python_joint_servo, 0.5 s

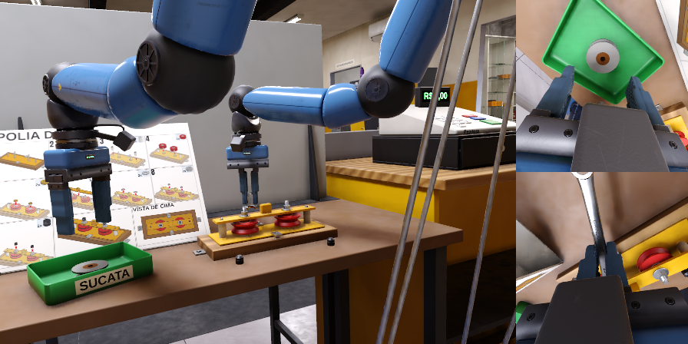R joints -6 19 78 0 -98 54, 552 -164 81, 0 0 -100, -74 -67 0, 14. L joints -1 24 76 0 -100 23, 579 206 103, 0 0 -100, 37 -93 0, 70. Torso joints 764. Base. Camera -65 460 245, 68 -72 -12, -73 -68 -5
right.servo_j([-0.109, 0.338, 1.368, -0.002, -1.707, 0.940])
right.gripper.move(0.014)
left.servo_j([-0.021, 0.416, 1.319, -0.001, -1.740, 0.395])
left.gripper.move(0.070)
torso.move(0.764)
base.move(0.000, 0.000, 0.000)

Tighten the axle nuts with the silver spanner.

right.servo_j([0.033, 0.394, 1.229, 0.001, -1.616, -0.173])
right.gripper.move(0.000)
